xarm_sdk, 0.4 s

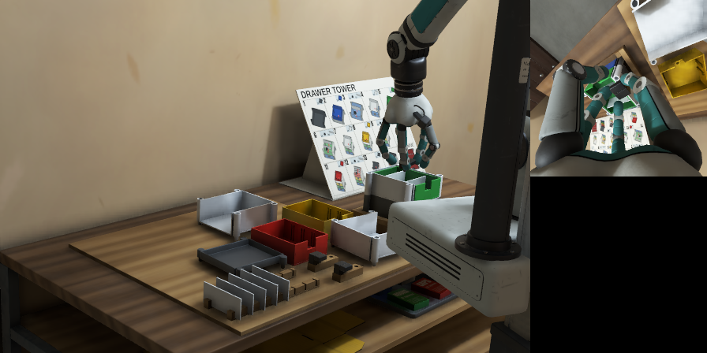R 564 -73 996, 8 -17 -98, 92 40 0, 54, tips 0 -37 146, 18 -6 152, 20 28 146, -20 28 146, -18 -6 152. Base. Camera -932 890 1447, 89 -37 -28, -37 -93 5
arm.set_servo_cartesian([564.0, -73.3, 995.7, 179.9, 10.6, 113.5])
arm.set_gripper_position(291)
arm.move_thumb(0.0, -36.6, 146.4)
arm.move_index(18.1, -6.0, 151.8)
arm.move_middle(20.4, 27.7, 146.4)
arm.move_ring(-20.4, 27.6, 146.3)
arm.move_little(-17.7, -5.6, 151.9)
base.move(0.0, 0.0, 0.0)

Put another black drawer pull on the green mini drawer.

arm.set_servo_cartesian([593.6, -147.4, 976.3, 179.8, 13.6, 114.0])
arm.move_index(9.2, -5.0, 148.4)
arm.move_middle(20.0, 27.3, 146.4)
arm.move_ring(-20.0, 27.6, 146.3)
arm.move_little(-8.8, -4.5, 148.5)
base.move(-0.1, -0.2, 0.0)
